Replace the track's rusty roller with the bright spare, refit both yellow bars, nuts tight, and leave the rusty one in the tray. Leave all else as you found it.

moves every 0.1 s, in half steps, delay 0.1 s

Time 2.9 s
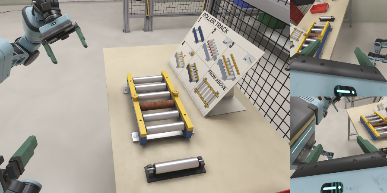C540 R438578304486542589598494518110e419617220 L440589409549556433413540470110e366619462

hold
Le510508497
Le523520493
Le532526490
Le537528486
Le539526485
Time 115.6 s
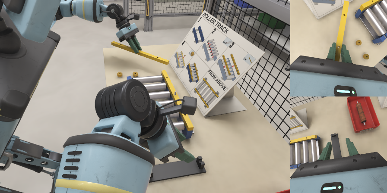C540 R528600320563577514521500402046e475584243 L497621482554577465445500416018e392582505

L498468416500526500500
L499488398499526498500
L498494389499524498500e542508501
L499500387500524500500e552506498
L499500387500526500500e561508495
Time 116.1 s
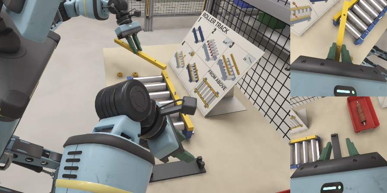C540 R528600320563577514521500402046e475584243 L498612459544577454427501431018e401584505

L497500387498526501500e567508491
L497498385498526501500e572508488
L497498385499526498500
L497500387499524498500
L497498387500524500500
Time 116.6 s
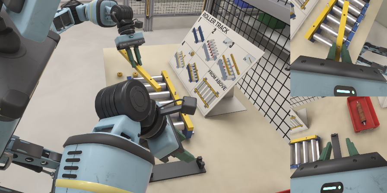C540 R528600320563577514521500402046e475584243 L498613428532577445413501451018e419586502

L498498389500526500500
L498502396500526500500e585506458
L497510406498522501500e571504460
L498516429498518501500
L498518454499514498500
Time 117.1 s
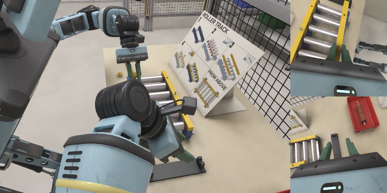C540 R528600320563577514521500402046e475584243 L498614400518577439404500471018e442588492

L500512479499508498500
hold
hold
hold
L498506501
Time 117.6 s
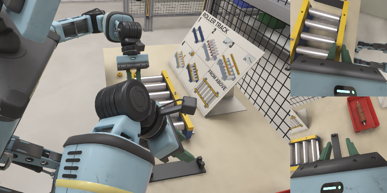C540 R528600320563577514521500402046e475584243 L498616393515576437402501478018e447590489

L498514501498500501500
L500520500
L500520500
L500520500
L500520500
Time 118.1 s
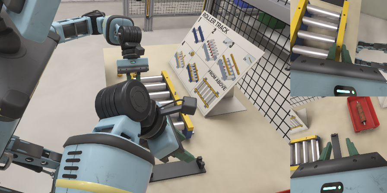C540 R528600320563577514521500402046e475584243 L498621393515576437402500478018e446592489

L500520500
L500518500
L500516500
L500512500
L500506500
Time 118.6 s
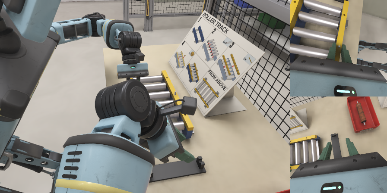C540 R528600320563577514521500402046e475584243 L498626393514576437402500478018e446594489

hold
hold
L500504500499500503522
hold
L500502500500500500500
hold
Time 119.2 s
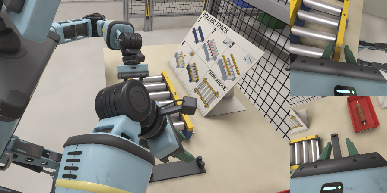C540 R528600320563577514521500402046e475584243 L498626393514576437402499478040e446595489

hold
hold
L500484500
L499468503502498499500
L500456513505496503500
L499456530511492507503
